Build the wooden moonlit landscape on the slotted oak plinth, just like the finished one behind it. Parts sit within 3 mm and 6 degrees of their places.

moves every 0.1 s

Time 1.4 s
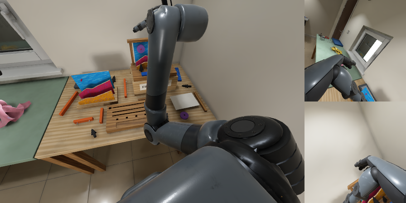C550 R494530374421537548546484588096t517487622i529606624m506607625r482607621e507601299 L411530294507537593600497494096t517513622i529394623m506393625r482393621e391529174 E471550

hold
R500498500 L500498500
R500492500e500492500 L500492500e500492500
R500485500e500485499 L500485500e500484500
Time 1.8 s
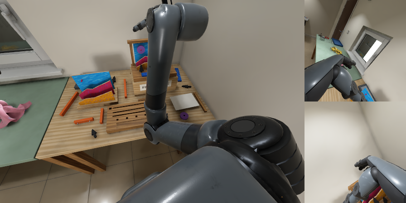C550 R494530374421537548546484588096t517487622i529606624m506607625r482607621e507602300 L411530294507537593600497494096t517513622i529394623m506393625r482393621e391530173 E471550

R501478500e500479500 L501479500e500479500
R501474499e499476504 L501474499e500478501
R500475500e499476504 L500474500e500479501
R500479500e500479501 L499478500e500480500
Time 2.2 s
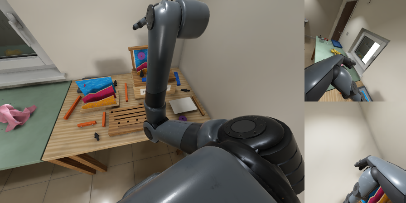C550 R494528374421537548546484588096t517487622i529606624m506607625r482607621e506600301 L411528294507537593600497494096t517513622i529394623m506393625r482393621e391529174 E471550

R500481500e500481499 L500481500e500480500
R500481500e500481499 L501482500e500480500
R500480500e500480500 L501480500e500480500
R500480500e500480500 L500480500e500480500
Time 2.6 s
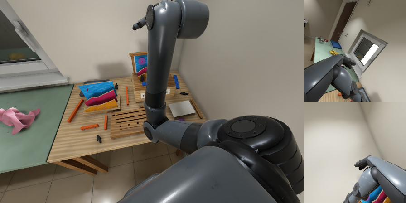C550 R494528374421537548546484588096t517487622i529606624m506607625r482607621e506601301 L411528294507537593600497494096t517513622i529394623m506393625r482393621e391529174 E471550

R500480500e500480499 L500480500e500480500
R500481500e501481499 L500481500e500480499
R501484500e501483496 L500484500e500481499
R501491500e501489495 L500490500e500486499
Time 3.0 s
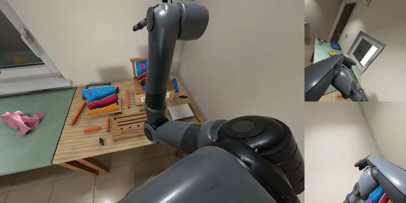C550 R494530374421537548546484588096t517487622i529606624m506607625r482607621e507601300 L411530294507537593600497494096t517513622i529394623m506393625r482393621e391529174 E471550

R500497500e501496497
hold
hold
R500499500
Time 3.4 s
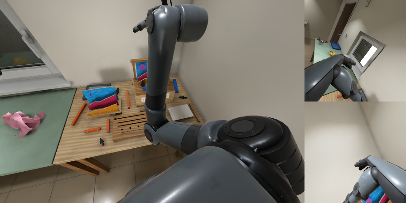C550 R494530374421537548546484588096t517487622i529606624m506607625r482607621e507601299 L411530294507537593600497494096t517513622i529394623m506393625r482393621e391528174 E471550

hold
B500500502
B502500507
B504500516
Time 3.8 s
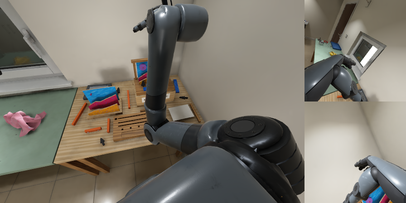C550 R494530374421537548546484588096t517487622i529606623m506607625r482607621e507601299 L411530294507537593600497494096t517513622i529394623m506393625r482393621e391528174 E471550

B506500526
R498500500 L498501500 B508500535
B511500543
R498500500 L499500499 B513501550
